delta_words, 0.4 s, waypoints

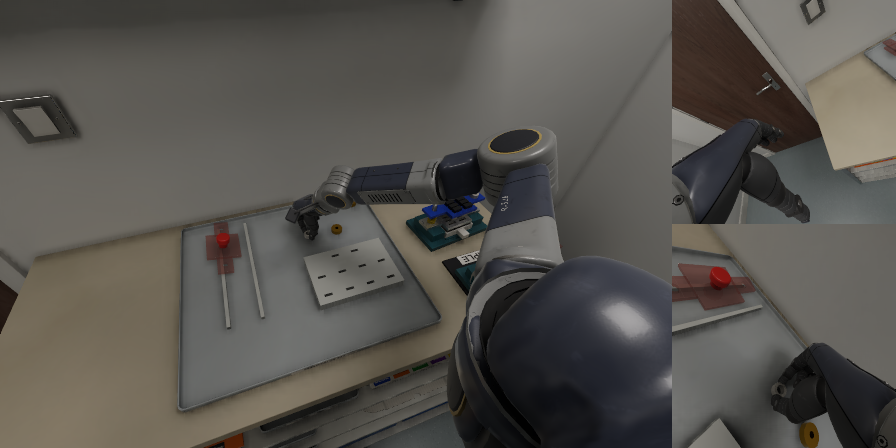R -73 577 565, -1 100 0, -63 -1 78, 7, tips 15 30 124, 15 61 126, 7 44 71, -10 40 63, -21 39 57. L -561 255 -61, 0 100 0, 56 0 -83, 96, tips 15 12 123, 21 -106 124, 4 -106 125, -13 -107 122, -28 -104 102. Base. Head -34 44. Camera 601, 0 70 72, 100 0 0

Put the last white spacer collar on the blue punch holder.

R up 12 tipaway 0 close 7t501512497i502488497m500500495r500500495l500500497 L right 0 tipaway 0 B500500500
